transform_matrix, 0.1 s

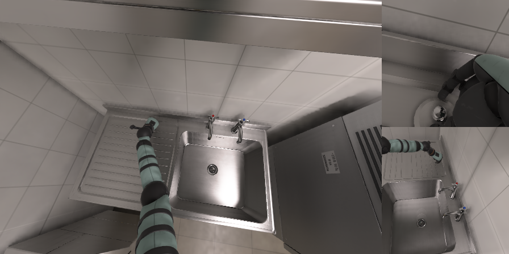R 564 351 307, 3 38 -93, 98 -20 -5, 21, tips 15 22 125, 23 72 126, 5 44 75, -11 40 66, -27 38 59. Base. Camera 257 8 1135, 38 5 -92, 14 -99 0
matrix: 0.206 0.978 0.035 0.564 0.904 -0.204 0.377 0.351 0.376 -0.046 -0.926 0.307; gripper: 0.021; thumb: 0.015 0.022 0.125; index: 0.023 0.072 0.126; middle: 0.005 0.044 0.075; ring: -0.011 0.040 0.066; little: -0.027 0.038 0.059
base: 0.000 0.000 0.000

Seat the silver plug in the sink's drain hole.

matrix: 0.207 0.978 0.036 0.564 0.903 -0.205 0.377 0.350 0.376 -0.045 -0.926 0.305; thumb: 0.015 0.022 0.124; index: 0.023 0.071 0.125; middle: 0.005 0.043 0.074; little: -0.027 0.038 0.060
